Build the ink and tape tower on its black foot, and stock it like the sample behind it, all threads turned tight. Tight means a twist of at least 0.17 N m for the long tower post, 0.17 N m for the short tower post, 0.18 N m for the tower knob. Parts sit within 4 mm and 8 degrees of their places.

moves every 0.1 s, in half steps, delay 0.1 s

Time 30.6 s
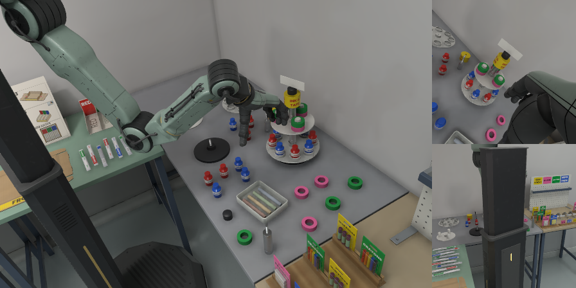C538 R511651452500600500573500568115t519487648i527625649m505626650r484626645e426642453

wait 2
Ri501500500m501500500r500488501
Ri502500500m502500500r500451492
Ri503500500m502500500r502431465
Rm502500500r503443438
Rr504475447
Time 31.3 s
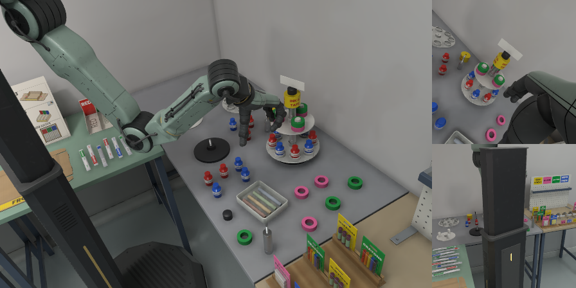C538 R511651452500600500573500568115t519487648i530625649m507626650r484561622e426642453

hold
Rr500500492
hold
R500504500
R500516500e500516500
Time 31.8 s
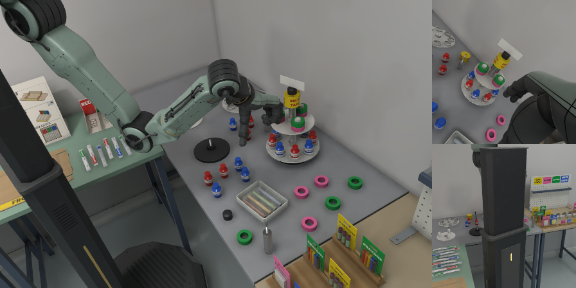C538 R511651452500600500573500568115t519487647i530625649m508626650r487548580e426642453

R500524500e500526500
R500520500e501524498
hold
hold
hold
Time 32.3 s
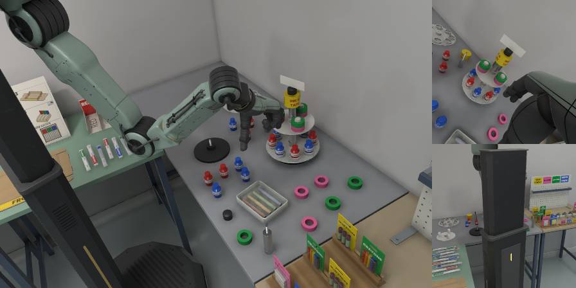C538 R511655452500600500573500568115t519487647i530625649m508626650r487548580e426646453

hold
R499502502
R500500510t500502501i500495501m500498500
R498494538t500506501i500492501m500494500
R494492567t500509501i500490500m500491500
R492504593t500511501i500490500m500490500
